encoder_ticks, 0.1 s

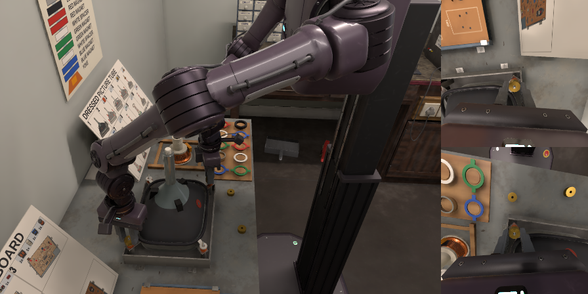R joints 26 18 -65 88 -79 -59 129, 320 -25 89, 0 0 -100, -17 99 0, 23. L joints 78 21 -129 62 -46 8 -147, 533 208 89, 0 0 -100, 97 -25 0, 23. Torso joints 880. Base. Camera 322 775 834, -3 -79 -61, -100 3 2
2343,2257,1313,3051,1150,1382,3517,23,2932,2290,579,2748,1529,2144,377,23,880,0,0,2048

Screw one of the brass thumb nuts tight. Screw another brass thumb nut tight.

2343,2256,1313,3048,1152,1382,3519,38,2934,2291,578,2750,1529,2146,373,38,880,0,0,2048
